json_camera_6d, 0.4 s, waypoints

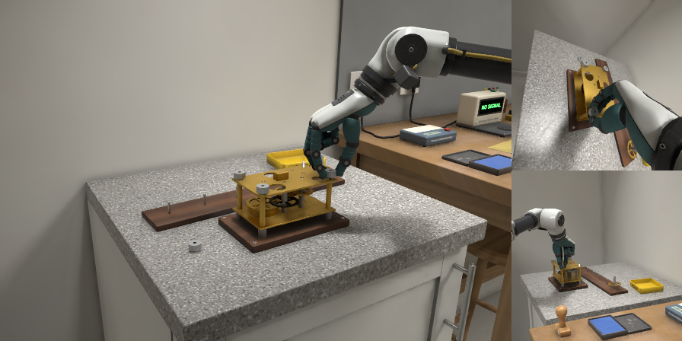R 129 -3 784, -1 94 33, -100 -2 4, 11, tips 13 34 124, 24 61 126, 6 59 125, -10 42 56, -22 42 51. Base. Camera 1227, 0 -95 -32
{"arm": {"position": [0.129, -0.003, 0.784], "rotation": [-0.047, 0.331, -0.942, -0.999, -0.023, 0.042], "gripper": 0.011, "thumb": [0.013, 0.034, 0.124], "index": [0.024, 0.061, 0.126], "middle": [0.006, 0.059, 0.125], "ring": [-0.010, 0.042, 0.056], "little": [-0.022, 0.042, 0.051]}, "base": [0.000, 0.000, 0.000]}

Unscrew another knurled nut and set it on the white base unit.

{"arm": {"position": [0.129, -0.002, 0.784], "rotation": [0.647, 0.253, -0.720, -0.763, 0.205, -0.613], "gripper": 0.000, "thumb": [0.016, 0.045, 0.121], "index": [0.022, 0.052, 0.123], "middle": [0.006, 0.053, 0.123], "ring": [-0.010, 0.042, 0.056], "little": [-0.022, 0.042, 0.051]}, "base": [0.000, 0.000, 0.000]}
